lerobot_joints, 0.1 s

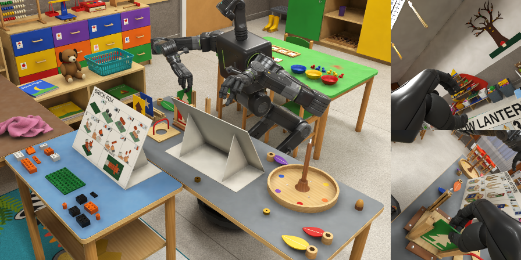R joints 92 34 -70 114 106 -68 -28, 379 8 904, 3 9 -100, -28 96 8, 0, tips 15 40 124, 24 54 125, 7 54 124, -10 42 56, -22 42 51. L joints 144 104 -108 140 24 -72 64, 442 475 1072, 67 37 -64, -56 -31 -77, 46, tips 15 -16 124, 24 -77 125, 6 -77 125, -10 -41 66, -22 -39 60. Torso joints 171. Base. Camera 1268 1744 1812, -41 -76 -51, -88 47 2
{"right_j1.pos": 91.7, "right_j2.pos": 33.5, "right_j3.pos": -70.1, "right_j4.pos": 114.5, "right_j5.pos": 105.6, "right_j6.pos": -68.1, "right_j7.pos": -28.3, "right_grip.pos": 0, "right_thumb_x.pos": 15.5, "right_thumb_y.pos": 40.1, "right_thumb_z.pos": 123.7, "right_index_x.pos": 23.9, "right_index_y.pos": 53.9, "right_index_z.pos": 124.8, "right_middle_x.pos": 6.7, "right_middle_y.pos": 53.6, "right_middle_z.pos": 124.5, "right_ring_x.pos": -9.9, "right_ring_y.pos": 42.2, "right_ring_z.pos": 56.2, "right_little_x.pos": -21.9, "right_little_y.pos": 42.1, "right_little_z.pos": 51.0, "left_j1.pos": 144.0, "left_j2.pos": 104.0, "left_j3.pos": -107.8, "left_j4.pos": 140.0, "left_j5.pos": 24.4, "left_j6.pos": -72.3, "left_j7.pos": 64.4, "left_grip.pos": 48, "left_thumb_x.pos": 15.0, "left_thumb_y.pos": -16.0, "left_thumb_z.pos": 124.3, "left_index_x.pos": 23.7, "left_index_y.pos": -77.1, "left_index_z.pos": 125.2, "left_middle_x.pos": 6.4, "left_middle_y.pos": -77.5, "left_middle_z.pos": 125.1, "left_ring_x.pos": -9.6, "left_ring_y.pos": -40.7, "left_ring_z.pos": 65.9, "left_little_x.pos": -21.5, "left_little_y.pos": -39.3, "left_little_z.pos": 59.6, "t1.pos": 170.8, "forward.pos": 0.0, "left.pos": 0.0, "turn_left.pos": 0.0}

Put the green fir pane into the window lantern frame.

{"right_j1.pos": 89.1, "right_j2.pos": 33.9, "right_j3.pos": -71.4, "right_j4.pos": 115.1, "right_j5.pos": 102.9, "right_j6.pos": -66.4, "right_j7.pos": -29.3, "right_grip.pos": 0, "right_thumb_x.pos": 16.2, "right_thumb_y.pos": 50.4, "right_thumb_z.pos": 120.5, "right_index_x.pos": 23.0, "right_index_y.pos": 50.1, "right_index_z.pos": 123.7, "right_middle_x.pos": 6.2, "right_middle_y.pos": 48.7, "right_middle_z.pos": 122.0, "right_ring_x.pos": -10.4, "right_ring_y.pos": 41.7, "right_ring_z.pos": 56.8, "right_little_x.pos": -21.5, "right_little_y.pos": 42.1, "right_little_z.pos": 50.9, "left_j1.pos": 144.0, "left_j2.pos": 104.0, "left_j3.pos": -107.8, "left_j4.pos": 140.0, "left_j5.pos": 24.4, "left_j6.pos": -72.4, "left_j7.pos": 64.4, "left_grip.pos": 48, "left_thumb_x.pos": 14.8, "left_thumb_y.pos": -15.9, "left_thumb_z.pos": 124.3, "left_index_x.pos": 24.1, "left_index_y.pos": -77.8, "left_index_z.pos": 125.2, "left_middle_x.pos": 6.4, "left_middle_y.pos": -78.2, "left_middle_z.pos": 125.0, "left_ring_x.pos": -9.6, "left_ring_y.pos": -40.7, "left_ring_z.pos": 66.0, "left_little_x.pos": -21.4, "left_little_y.pos": -39.0, "left_little_z.pos": 59.3, "t1.pos": 170.8, "forward.pos": 0.0, "left.pos": 0.2, "turn_left.pos": 0.0}
